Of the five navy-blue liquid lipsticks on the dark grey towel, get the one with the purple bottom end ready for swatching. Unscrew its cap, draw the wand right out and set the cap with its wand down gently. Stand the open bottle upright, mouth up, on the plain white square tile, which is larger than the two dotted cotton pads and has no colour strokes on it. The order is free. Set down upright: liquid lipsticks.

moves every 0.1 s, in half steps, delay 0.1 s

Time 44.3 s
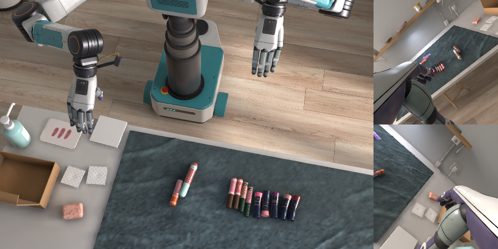C563 R422781403500600500479500402093t515490622i521603619m504605623r487605619l472601598e369766477 L542765442500600500521500598093t515510622i521397619m504395623r487394619l472398598e607767494

hold
Lm500501500
Li498500500m500515501r500508502l500502501
Li496500500m500539494r500536501l501519507
Li495500500m501557477r501558485l504543503
Lm502550466r503560464l509560482
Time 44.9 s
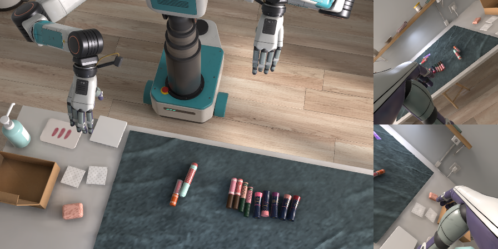C563 R422781403500600500479500402093t515490622i521603619m504605623r487605619l472601598e369766477 L542765442500600500521500598085t515510622i518397619m504423621r487418622l472410604e607767494

Lm502529471r504537462l509547467
Lr503515473l507524471
Lm501503494l502505487
Lr500501495l501501498
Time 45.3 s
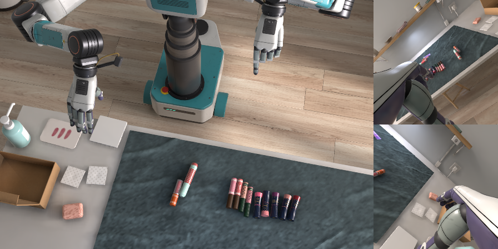C563 R422781403500600500479500402093t515490622i521603619m504605623r487605619l472601598e369766477 L542765442500600500521500598065t515510622i516397619m506463589r491468582l481466575e607767494

Rm500499500 Lm500500499l501501498
Ri498500500m500485501r500493502l500498501 Lr500501498
Ri496500500m500461494r500464501l501481507 Ll501501497
Ri495500500m501443477r501442485l504457503 Lr500500499
Rm502450466r503440464l509440482 Ll501500499
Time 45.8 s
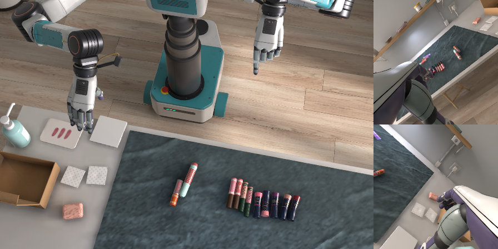C563 R422781403500600500479500402091t515490622i519603619m504587623r487593622l472596601e369766477 L542765442500600500521500598065t515510622i516397619m506464587r491469579l481468572e607767494

Rm502471471r504463462l509453467
Rm501490484r503485473l507476471
Rm501497494l502495487
Rr500499494l502498494
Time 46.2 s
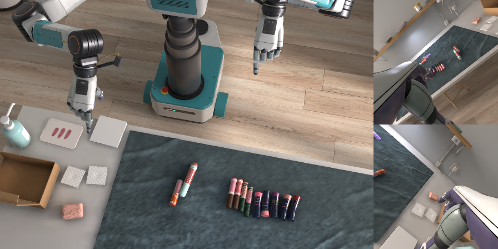C563 R422781403500600500479500402065t515490622i516603619m506537589r491533584l480534577e369766477 L542765442500600500521500598065t515510622i516397619m506464587r491468578l481468571e607767494

R502502502501500494500t500504500i499497501l501499497 L503506483t500496500i499503501
R506508501501500482500t500508500i499494502 L507518456t500494501i500505501m500500499r500500499
R510514498501502471500t500510500i500491503 L511530433t500482502i500516503m500502496r500501496l501500497
R512516498500502467500t500510500i500490503 L512534419t500499500i500499500m499500500r500500499l501500500
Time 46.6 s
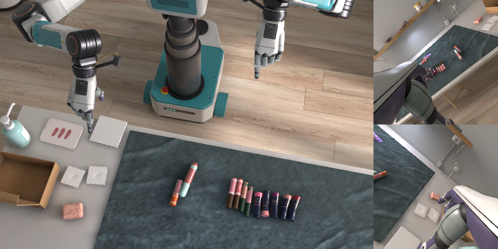C563 R423782403506600500480502402059t515494622i515600620m507536587r491532578l481533571e368767478 L543767437500600500521500598060t515507622i515400619m506464587r491468578l481468571e607766494

R514518500500500465500t500511500i500490502 L515536412t500493501i500505502m500500499r500501499l501500499
R514518500500500464500t500511500i500490502 L515538410498498500500t500499499i500501501m500499502r500500502l500500502
R512520500500502464500t500504500i500495501m500500499r500499499l501500499 L513538410t500500499i500501501r500500501
R514520500502502463500t501516499i501483501m500499496r500499496l501499497 L515538410t500506499i500495499
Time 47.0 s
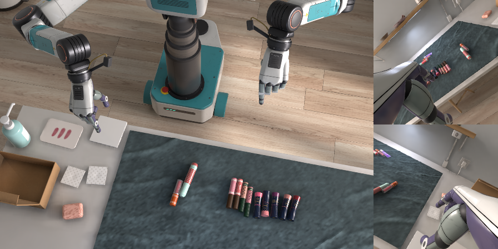C563 R427785403532595501480507402040t515507622i515588622m507536587r491532578l481533571e365775481 L546775418500600501520499598048t515498623i516407621m506464585r491469577l482468570e607756495

R514520500502500465500t500497500i500498500m499500500r500499500l501500500 L515538410t500508499i500493498
R514520500500500465500t500498500m500500501r500500501 L515538410498498500500
R514520500500500464500t499496500 L513538410
R514522500502502463500t500505499i500495500r500500499e492536526 L513536410
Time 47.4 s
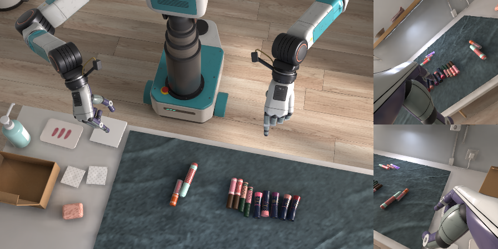C563 R431790403557582501482513403033t515511622i516581623m506536586r491531578l482532570e363784486 L549784398500600501519499598058t515505622i516401620m506464587r491469578l481468571e601738489

R514522500502502465500t501519497i501479499m500499496r500499496l501500497 L513538410
R514520500500500465500t500503500i500499500m499500500r500500499l501500500 L513540410
R514522500500500464500t499495501i499509500m500500501r500500501 L513542412
R516522499502502463500t499490501i499513500m500501502 L513542412496498501500
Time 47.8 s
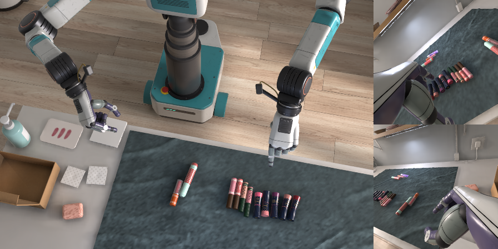C563 R435794402577564501486518403016t516522621i516570623m506536585r491531576l482532568e362793491 L551793378500600501519499598059t515506622i516400620m506464587r491469578l481468571e591732475

R518522501502502465500 L514546416
R516522501500500465500 L513550423
R514520500500500467500 L509552435
R512516500501502473500 L506552450
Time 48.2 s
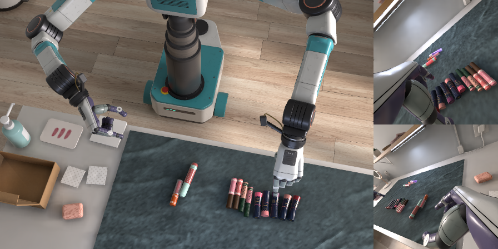C563 R439798402591541501491522403032t515512622i515583623m506537587r491531578l482532570e364803496 L554804360500600501519499598059t515506622i516400620m506464587r491469578l481468571e581737460

R510512500500502478500 L506544462
R508510501499500482500 L503536473
R506508501500500490500 L501522484
L501508494
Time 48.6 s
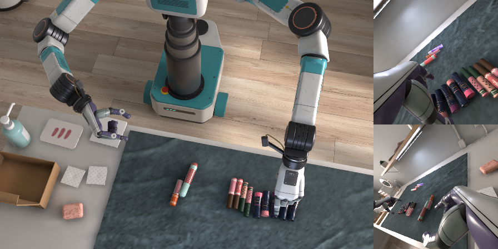C563 R442801402597524500494524403033t515512622i515583623m506537587r491531578l482532570e367810499 L556814351500600500518500598059t515506622i516400620m506464587r491469578l481468571e575745452

hold
hold
hold
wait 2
R500496502 L500496500
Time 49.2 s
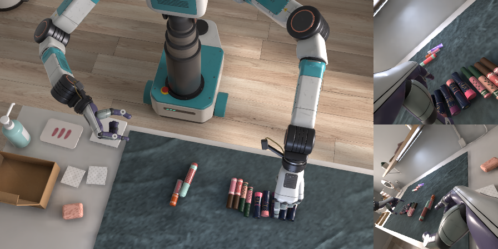C563 R442801402597522500494524403033t515512622i515583623m506537587r491531578l482532570e367810499 L556815350500600500518500598059t515506622i516400620m506464587r491469578l481468571e575746451

hold
R500498502
hold
hold
L500516500500498500500
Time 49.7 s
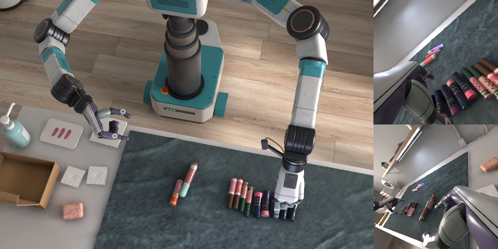C563 R442801402597523500494524403033t515512622i515583623m506537587r491531578l482532570e367810499 L556815350500600500518500598059t515506622i516400620m506464587r491469578l481468571e575746451

L500534498500496500500
L500538498502496500500
L500532500
L498526500
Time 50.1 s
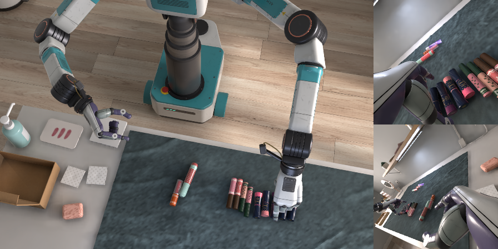C563 R442801402597523500494524403033t515512622i515583623m506537587r491531578l482532570e367810499 L556821349500600501516499599059t515506622i516400620m506464587r491469578l481468571e573748450

L498524500
L500520500
L500514502
L500506502
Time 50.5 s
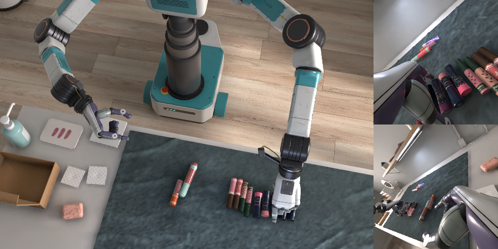C563 R442801402597523500494524403033t515512622i515583623m506537587r491531578l482532570e367810499 L556827349500600501516499599059t515506622i516400620m506464587r491469578l481468571e573751449

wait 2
L500498500
Lt500498500i500501500
R502500502500500498500 Lt500494500i500505501
R506500501499500496500 Lt500491500i500508502
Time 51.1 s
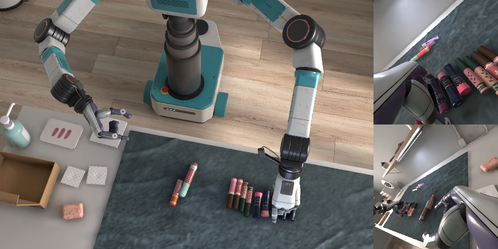C563 R442801402597523500494524403033t515512622i515583623m506537587r491531578l482532570e367810499 L556827349500600501516499599058t515505622i516400620m506464587r491469578l481468571e573751449

R508500501499500494500 Lt500495500i500506502
R508502501501500494500 Lt500495500i500505501
R510502500501500494500 Lt500499500i500498499
R510502500499500494500 Lt500494500i500502500m500501499r500500498l501500499
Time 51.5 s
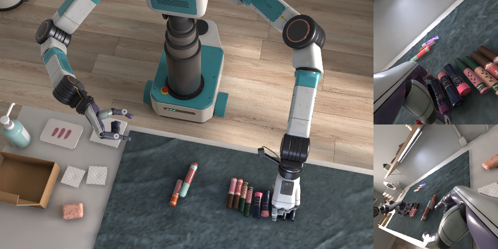C563 R444801402598519500495525403033t515512622i515583623m506537587r491531578l482532570e368812499 L556827349500600501516499599048t515498622i516407621m506464587r491469578l481468571e573751449

R510502500499500494500 Lt500490500i500508501m500502496r500501496l502501497
R510502500501500494500 Lt500487500i500512502m500502496r500501496l502501496
R512502500501500492500 Lm500502496r500501496l502500496
R514502502501500492500 L500494500t500498500i500505501m500498503r500499503l500499502
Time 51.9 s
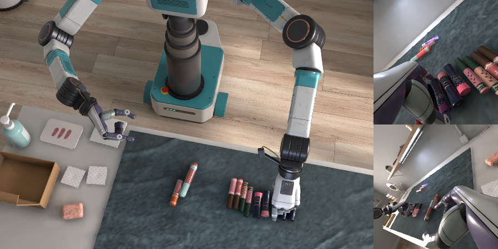C563 R446801402599514500496525403033t515512622i515583623m506537587r491531578l482532570e370814499 L556827350500600501516499599045t515496622i515407621m506465584r492470575l482469568e573751449

R514502502501500492500 L500472500r500499503l500499502
R512502500499500492500 L501448504498500500500t500497500
R512502500499500492500 L504428526488502502500t500496500i500506501l500499502
R514502502501500492500 L509424549480504503500t500495500i500507501
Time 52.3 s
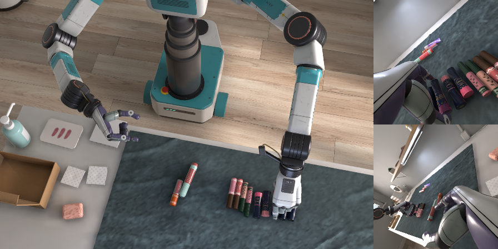C563 R449802402600508500498525403033t515512622i515583623m506537587r491531578l482532570e373817499 L556821350500600500516500599047t515497622i515408621m506464586r492469577l482468568e574748450

R515502504501500492500 L512436567473506507500t500494500
R512502500501500492500 L509452578469508509500i500507501l500500501
R512502500501500492500 L510464581469510511500t500493500i500508501l500500501
R514502502499502494500 L508468582469510511500t500492500
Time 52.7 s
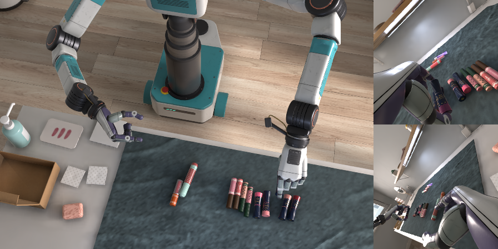C563 R452803402600501500500525403033t515512622i515583623m506537587r491531578l482532570e375820499 L558807362495598480520521596047t515497622i515408622m506463586r492469578l482468570e590739469

R512502500499502494500 L502472573471508509500
R510502500501500494500 L497476563475506506500t500491500i500509501
R508502501501500494500 L486480559479506506500i500510501e529670576
R510502500499500494500 L460482560481506505500t501490500i501512501e506654558
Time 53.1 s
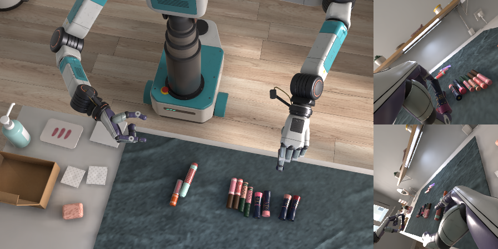C563 R455803402600496500501525403033t515512622i515583623m506537587r491531578l482532570e378822500 L558800378486590459523543587046t515497622i515409622m506463586r492469578l482468570e606761492

R510502500499500494500 L439484557483506505500i501513501e494600538
R508502501501500494500 L418490543490506504500t501489499i501514501
R510502500501500494500 L411498526496510503500t501488499i501515501
R508502501 L421500514498516500500t500487499i501516501
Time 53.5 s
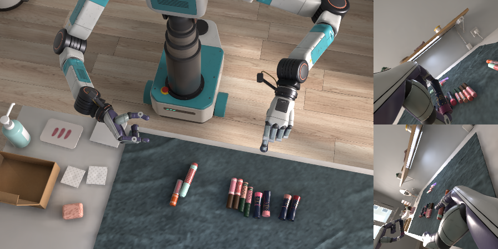C563 R457803402600491500502525403033t515512622i515583623m506537587r491531578l482532570e380824500 L545797389481584449525555580046t515498622i515410622m506463586r492469578l482468570e606784500

R506502501499500496500 L433502512500518500500
R506500501499500496500 L437500513498520502500t500486499i501515501e496480474
R508502501501500496500 L429500512496528503500e485534472
R510500500501500494500 L419502510496534503500t499487499e477552463
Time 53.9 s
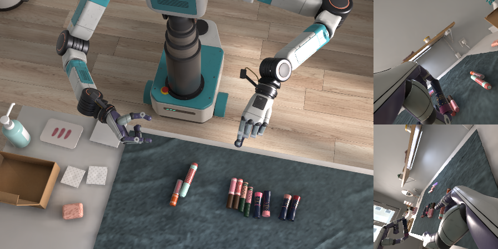C563 R458804402599488500503525403033t515512622i515583623m506537587r491531578l482532570e382826500 L528797392474583451535556575046t516498622i515410622m506463586r492469578l482468570e606777494

R508502501499500494500 L417502510496536503500e475544460
R506502501499500494500 L417500510496536503500i500515501
R508500501 L419502510496536503500
R508500499501500496500 L419502510496536503500
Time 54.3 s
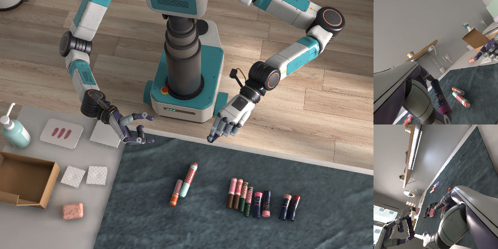C563 R460804402599484500504525403033t515512622i515583623m506537587r491531578l482532570e384828500 L509797395460581457553558562046t515498622i515410622m506463586r492469578l482468570e600788485

R506500501 L419502510494536503500
R506502501499502496500 L419502510494536503500
R506500501499500496500 L420500510496534503500
R506500501499500496500 L422500509496532503500i501515501
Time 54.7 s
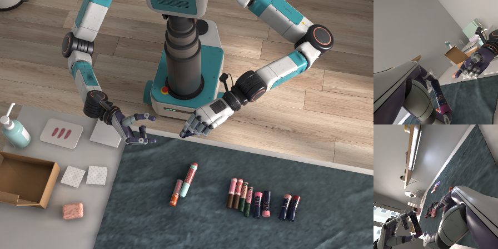C563 R462804401598481499504525403033t515512622i515583623m506537587r491531578l482532570e386829500 L490798398449579467566561543046t515498622i515410622m506463586r492469578l482468570e591796474

R504500501499500496500 L431500510496530503500
R504500501 L443500508498526502500
R504500501502500498500 L456500506498520502500
R504500501 L466500504498514500500
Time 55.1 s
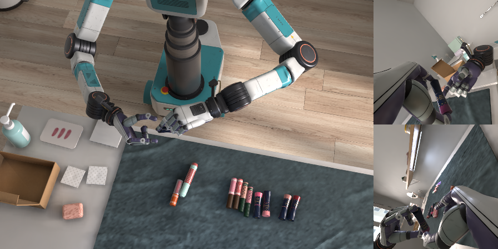C563 R463804401598479499505525403033t515512622i515583623m506537587r491531578l482532570e388830501 L475798400441578478573563526046t515498622i515410622m506463586r492469578l482468570e579803465

R504500501500500498500 L482500503
hold
R500500500 Li501515501
hold
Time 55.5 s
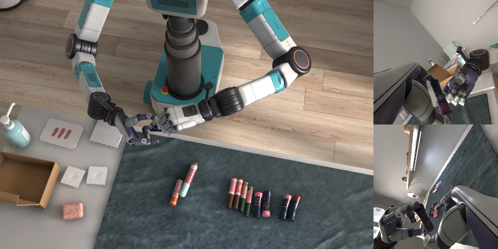C563 R464805401597477499505525403033t515512622i515583623m506537587r491531578l482532570e389831501 L470799401440578482575563520046t515498622i515410622m506463586r492469578l482468570e575805462

hold
R502498502i500502500 Lt500488500
R516496501t500503500i500498500 Lt501488500
R531494501t500506500i500495500e502494487
R533494500498500502500t501509500i500491500
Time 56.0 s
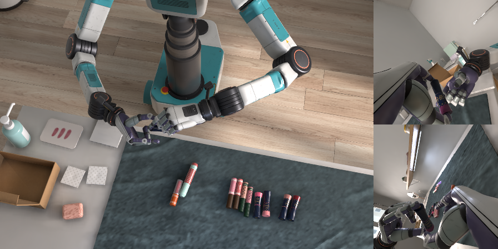C563 R465805401597477499505525403032t515513622i515583623m506537587r491531578l482532570e389831500 L470799401440578481575563521046t515498622i515410622m506463586r492469578l482468570e575805462

R527496501t500509500i500490500
R518496501i500489500 Lt501487500
R511498502t500504500i500489499
R504498501t500504500i501490499
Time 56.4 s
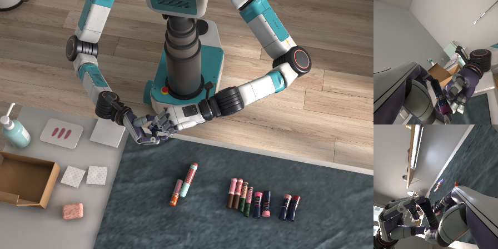C563 R471804401598478499505525403017t515522622i515571623m506537587r491531578l482532570e390830498 L470799401440578481575563521046t515498622i515411622m506463586r492469578l482468570e575805462

Rt500506500i500496499 L500498502t502487500
Rt500509500i500499500
Rt500510500
Rt500499500i500501500
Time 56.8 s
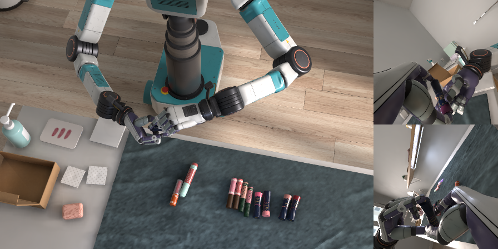C563 R472804401598478499505525403007t515528622i516563622m506537587r491531578l482532570e390830498 L470798401440578481575563521046t517499622i515411622m506463586r492469578l482468570e575805462

Ri500498500
hold
Ri500500501
Ri500498500
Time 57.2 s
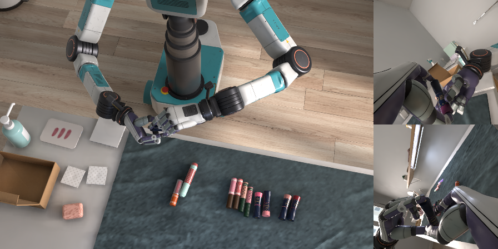C563 R471804401598478499505525403007t515528622i516562622m506537587r491531578l482532570e390830498 L470798401440578481575563521046t517499622i515411622m506463586r492469578l482468570e575805462

Rt500505499i500497499r500500499
Rt501511497i501491498m500499498r500500497l501500499
Rt501517495i502485496m500498496r500499496l501499496
Rt502517494i503484495m500498496r500499496l502499496 Lt498497500i500498500
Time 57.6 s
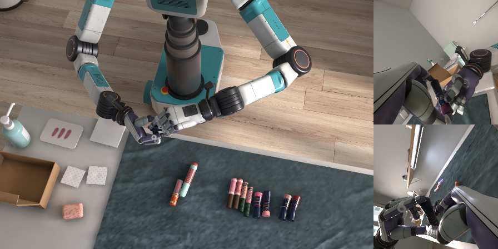C563 R471804401598478499505525403004t515529622i516561622m506536586r491531577l482532569e390830498 L470799401440578481575563521046t517499622i515411622m506463586r492469578l482468570e575805462

Rt502517494i503483495m500498496r500499496l502499496 Lt497501500i500494499
Rt502518494m500498496r500499496l502500496 Lt497505500i500490498
Rm500499496r500499496l501499496 Lt498509500i501488497
Rm500499496r500499496l501499496 Lt499511499
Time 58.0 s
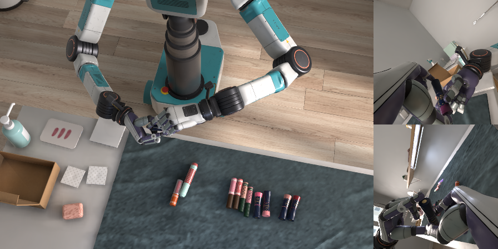C563 R471804401598478499505525403002t515530622i517560622m506533580r492530573l484531563e390830498 L470798401440578481575563521054t514502622i515403620m506463586r492469578l482468570e575805462

Rm501499496r500499496l500500497 Lt501507500i500496499
Rm501499496r500499496l500500498 Lt501503500
Rm500499496r500499496l500501498 Lt501500500
Rt503518494m500499496r500500496
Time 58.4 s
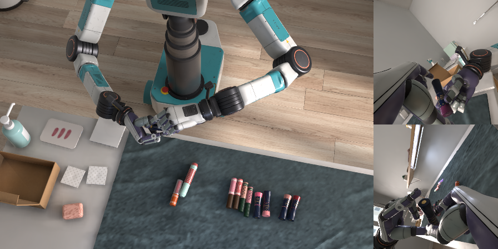C563 R471804401598478499505525403001t515530622i517559622m507532575r492528569l483530559e390830498 L470798401440578481575563521066t515511622i516397618m506463586r492469578l482468570e575805462

L502494502500502500500t500498500i500501501
R496498503497498505500i502485495m500500497r500500497l500500499 L515474507500506498500t500495500i500505501
R491498506494494511500 L526456512497510494500t500492500i500507502
R487498506493492515500 L517462513496518489500t500490500i500509502
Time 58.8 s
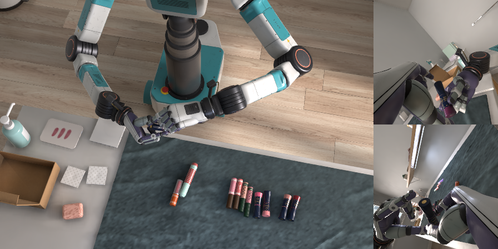C563 R471804402598481501505523403001t515530622i517560622m507532571r492528566l483531557e390829498 L473795402440578483576562518060t515507622i516400619m506463586r492469578l482468570e576804462

R487500506491490518500i502484495m500501499r500501497 L497480509495526485500t500489500
R487500506489490520500 L485490507495530483500t500489500i500505501
R487500506489490520500 L481490507495530483500t500489500i500504501
R485498507489488520500 L481490509495530483500t500491500i499506501
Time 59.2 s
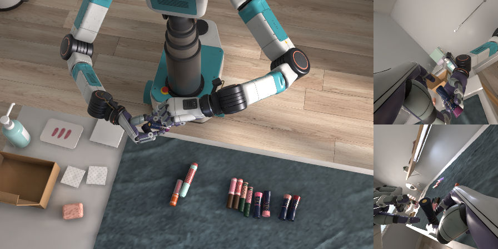C563 R468804403600495509509517402001t515531622i516560622m507533570r492529564l483531556e386826496 L472791404447584491585553500043t515493622i516408621m506463586r492469578l482468570e572799456

R485500507489488520500 L483492507495530483500t500493500i499508501
R487498506489490520500 L483494507495530483500i500510501
R489500508489490520500 L483492507495530483500t500504500i500511501m500501500
R487498508489490520500 L483492507493528481500t500507500i500504500m500500501
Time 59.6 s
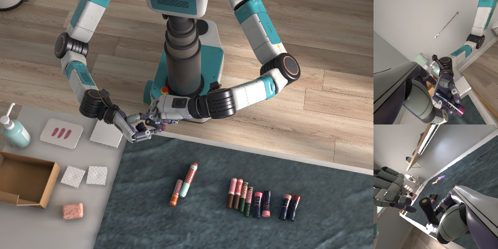C563 R465805405598512517515511402001t515531622i516560622m507533570r492529564l483531556e382822494 L469789406457590499588541477030t515485622i515418623m506463586r492469578l482468570e562794448

R487500508489488520500 L481492509493528481500t500503500
R487498508489488520500 L481492509495530483500t500497500i500498500
R487500508489490520500 L481492507495530483500
R487498508489490520500 L481492507495530483500t500499500i500501500
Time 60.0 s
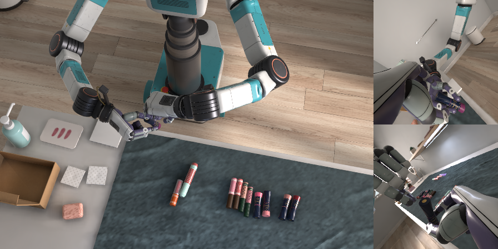C563 R462806407593528523522506403001t515531622i516560622m507533570r492529564l483531556e379817491 L465788407470595503585528456031t515488622i515420623m506464587r492469578l482468570e552788441

R489498508489488520500 L481492509495528483500t500495499i500507500m500501498r500500498l501500499
R489498508489488518500 L481494509493528483500t500499500i499500500m500500499r499500500l500500501
R489500508491490518500 L483494509493530483500t500499500i500498500e453462484
R489500508491492518500 L481494509495530483500m500500501r500500501e453460486
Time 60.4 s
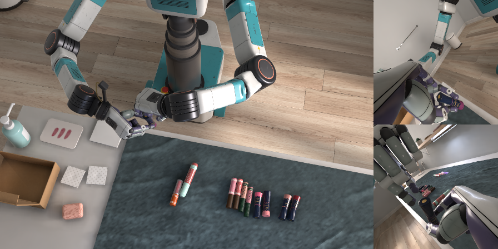C563 R459807409586543528530502405001t515531622i516560622m507533570r492529564l483531556e377813489 L461787409483599503576515436027t515485622i515422623m506464586r491469578l482468570e541781436

R491498508493492515500 L483494509495528483500e455458487
R493498505494492513500 L485496507495524485500e464458492
R495498505494494511500 L487498506496520489500e473460495
R495500505493496509500 L491506506497514492500r500500499e483476497
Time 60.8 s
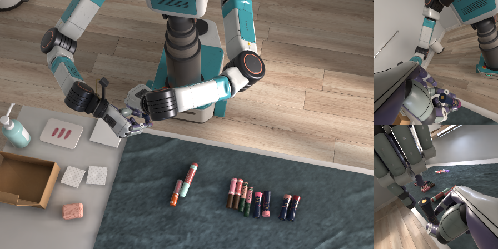C563 R457807410578555530535501406001t515531622i516560622m507533570r492529564l483531556e375809488 L458786411496600502562504422028t515485622i515420623m506464587r491469579l481468571e531772433

R496500503495496507500 L495512505497508494500e491488497
R498498502 L498508502497504496500e498494500
R500498502 Le500496500
hold
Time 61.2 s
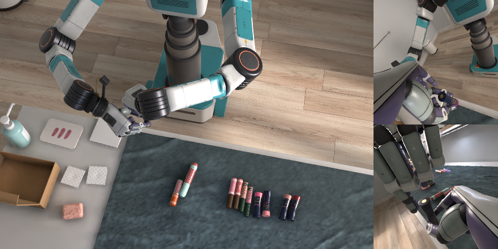C563 R456807411575559530537500407001t515531622i516560622m507533570r492529564l483531556e375808488 L457788411500600500557500418029t515486622i515420623m506464587r491468578l481468571e529768433

hold
L498518500t500499500i500502500
Rt504518493i503482494 L494536503t500495500i500506500
L494538503t500492500i500509500
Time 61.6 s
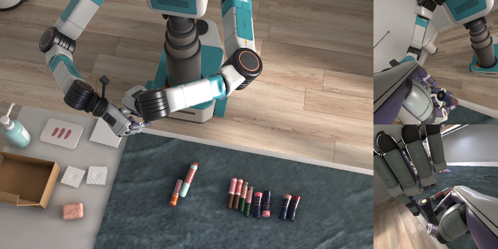C563 R456807411576558530537500407001t515531622i516560622m507533570r492529564l483531556e375808488 L457791411500600500557500418027t515485622i515421623m506464587r491468578l481468571e529769433

L498526502t500490500i500511500
L500512502t500492500i500511499
R500498500500500502500 Li501511499
L500500500t500494500i500504500
